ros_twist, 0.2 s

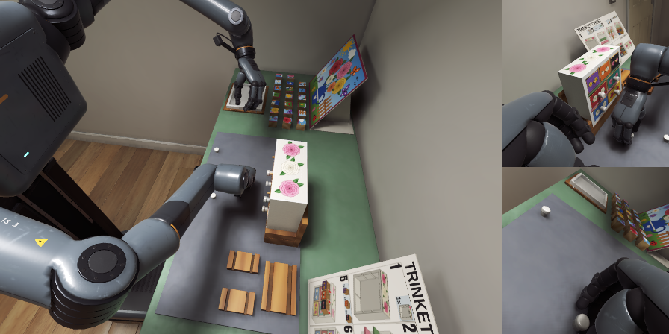R 503 112 31, 0 -1 -100, 27 96 0, 30, tips 16 24 124, 26 70 125, 6 70 125, -13 40 66. L 501 303 240, -27 -32 -91, -76 65 0, 25, tips 17 -26 123, 25 -67 125, 6 -67 124, -13 -40 66. Base. Camera 547 -357 719, -1 64 -77, 100 4 2

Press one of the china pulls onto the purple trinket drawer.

right_twist: {linear: {x: 0.000, y: 0.000, z: 0.000}, angular: {x: 0.00, y: 0.00, z: 0.00}}
right_gripper: {position: 0.022}
right_thumb: {thumb_x: 0.000, thumb_y: 0.032, thumb_z: -0.004}
right_index: {index_x: -0.004, index_y: -0.028, index_z: 0.000}
right_middle: {middle_x: 0.000, middle_y: -0.030, middle_z: 0.000}
right_ring: {ring_x: 0.000, ring_y: 0.000, ring_z: 0.000}
left_twist: {linear: {x: 0.000, y: 0.000, z: 0.000}, angular: {x: 0.00, y: 0.00, z: 0.00}}
left_gripper: {position: 0.025}
left_thumb: {thumb_x: 0.000, thumb_y: 0.000, thumb_z: 0.000}
left_index: {index_x: 0.000, index_y: 0.000, index_z: 0.000}
left_middle: {middle_x: 0.000, middle_y: 0.000, middle_z: 0.000}
left_ring: {ring_x: 0.000, ring_y: 0.000, ring_z: 0.000}
cmd_vel: {linear: {x: 0.000, y: 0.000}, angular: {z: 0.00}}
